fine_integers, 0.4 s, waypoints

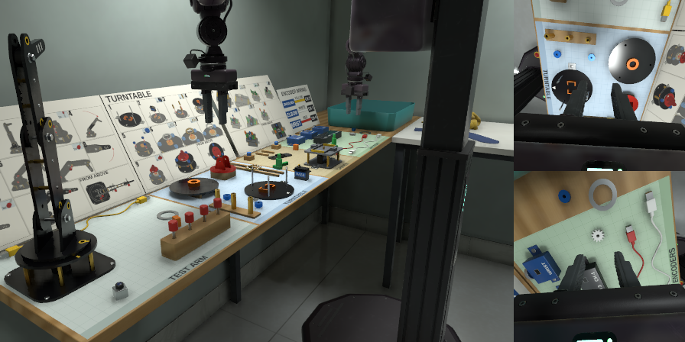R 353 -588 107, 0 0 -100, -96 29 0, 42. L 382 329 215, -1 0 -100, 100 0 -1, 34. Base. Camera -246 1094 387, 53 -79 -30, -84 -55 -1
35287,-58793,10702,18777,-25179,-23,4160,38218,32921,21521,-22215,-22144,58,3395,0,0,0

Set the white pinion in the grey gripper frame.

35396,-60341,5992,18444,-25420,-47,4201,38215,32926,21516,-22214,-22155,64,3395,-14,-8,-1
